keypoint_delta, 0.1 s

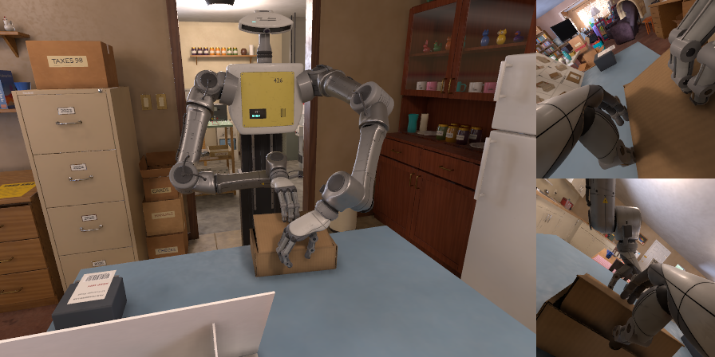R 66 427 901, 6 88 -47, 11 -48 -87, 47, tips 13 19 134, 25 83 135, 6 82 135, -11 83 131. L 72 476 763, -6 99 12, 95 2 33, 47, tips 13 -19 134, 25 -82 135, 7 -82 135, -12 -83 131. Base. Camera 542, -1 31 95, 100 2 0

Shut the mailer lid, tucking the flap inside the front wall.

R500501503497501512496514516t501504500i500501500m500500500 L500500501496500498504500501t500499501i500500500m500500500 B500500500
